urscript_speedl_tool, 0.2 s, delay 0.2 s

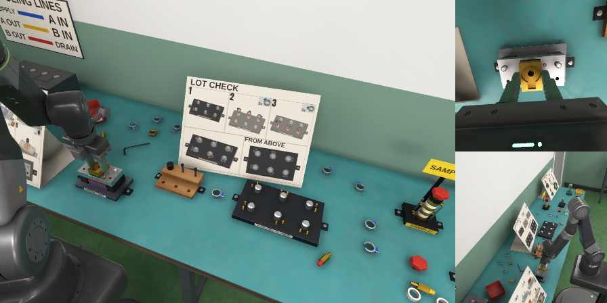R -351 625 596, -1 99 14, 94 6 -35, 36. Base. Camera 716, 4 68 73, 100 -5 0

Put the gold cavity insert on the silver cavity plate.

speedl(in_tool([0.005, 0.010, 0.002, -0.05, 0.03, -0.01]), a=5)
rq_move(195)
set_base([0.000, 0.000, 0.00])
